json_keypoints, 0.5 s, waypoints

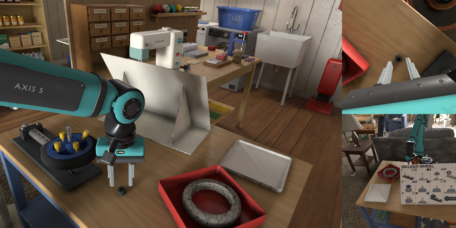R 482 119 42, -1 0 -100, -93 37 1, 36. Camera 337 -352 488, 45 77 -45, 88 -47 7
{"arm": {"points": [483.0, 118.9, 161.9, 508.0, 108.4, 41.7, 456.0, 129.2, 42.1]}}

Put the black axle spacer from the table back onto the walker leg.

{"arm": {"points": [482.0, 117.8, 133.5, 507.5, 106.9, 13.5, 455.5, 127.7, 13.6]}}
